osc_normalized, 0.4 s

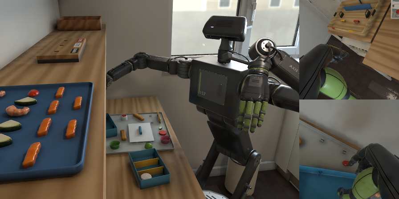R 497 -497 92, 3 20 -98, 82 -56 -9, 34, tips 15 13 124, 15 80 125, 6 44 74, -10 40 66, -21 39 59. L 376 333 375, -1 1 -100, -90 -43 0, 96, tips 15 12 123, 21 -106 124, 4 -106 125, -13 -107 122, -28 -104 102. Base. Camera 1046 678 740, -59 -71 -40, -77 64 0

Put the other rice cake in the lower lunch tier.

[-0.023, -0.336, -0.005, 0.057, -0.059, -0.441, 0.28, 0.000, 0.000, 0.000, 0.000, 0.000, 0.000, 0.000, 0.000, 0.000, 0.000, 0.000, 0.000, 0.000, 0.000, 0.000, 0.000, -0.002, 0.001, 0.000, 0.000, 0.000, -1.00, 0.000, 0.000, 0.000, 0.000, 0.000, 0.000, 0.000, 0.000, 0.000, 0.000, 0.000, 0.000, 0.000, 0.000, 0.000, 0.000, 0.000, 0.000]
